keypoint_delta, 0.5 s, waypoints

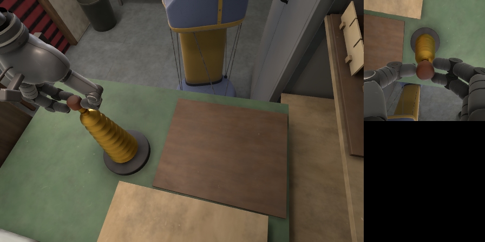R -272 353 242, 1 100 0, -99 1 14, 26, tips 0 -25 159, 15 23 160, -15 23 160. Base. Camera 1624, -9 88 47, 99 10 0

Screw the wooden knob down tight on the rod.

R500500501478500520521499480t500504498i500493498m500494498
